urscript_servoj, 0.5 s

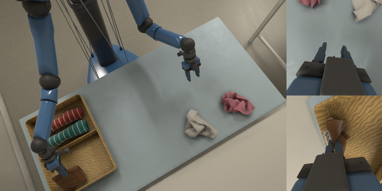R joints 32 43 51 23 -60 53, 728 -529 111, 65 -1 -76, -76 0 -65, 10. L joints 19 15 100 10 -86 -18, 601 357 101, 50 0 -86, -1 -100 0, 50. Torso joints 674. Base. Camera 932 -107 1318, -29 12 -95, 49 87 -4
servoj([0.5552, 0.7457, 0.8934, 0.3996, -1.0474, 0.9238]) # right
rq_move(227) # right
servoj([0.3340, 0.2580, 1.7395, 0.1686, -1.4954, -0.3150]) # left
rq_move(120) # left
set_torso([0.674])
set_base([0.000, 0.000, 0.0000])

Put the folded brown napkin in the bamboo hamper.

servoj([0.5583, 0.7582, 0.8115, 0.2503, -1.1787, 0.9650]) # right
rq_move(238) # right
servoj([0.3341, 0.2582, 1.7387, 0.1687, -1.4951, -0.3151]) # left
set_base([0.000, 0.000, -0.0003])
